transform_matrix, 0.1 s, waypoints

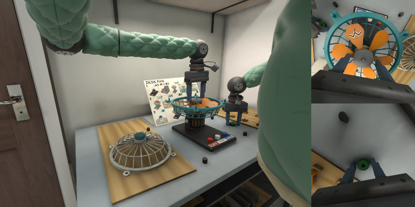R 664 -348 812, -1 0 -100, 39 92 0, 45. L 665 -115 983, 0 0 -100, -25 97 0, 74. Base. Camera 66 250 1139, 93 -26 -26, -28 -96 -3
right matrix: -0.920 0.392 -0.006 0.664 0.392 0.920 0.001 -0.348 0.006 -0.002 -1.000 0.812; gripper: 0.045
left matrix: -0.968 -0.251 -0.002 0.665 -0.251 0.968 -0.001 -0.115 0.002 -0.001 -1.000 0.983; gripper: 0.074
base: 0.000 0.000 0.000

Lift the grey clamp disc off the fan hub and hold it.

right matrix: -0.926 0.378 -0.002 0.664 0.378 0.926 -0.004 -0.348 0.000 -0.005 -1.000 0.813
left matrix: -0.969 -0.247 0.002 0.664 -0.247 0.969 -0.002 -0.115 -0.001 -0.002 -1.000 0.977
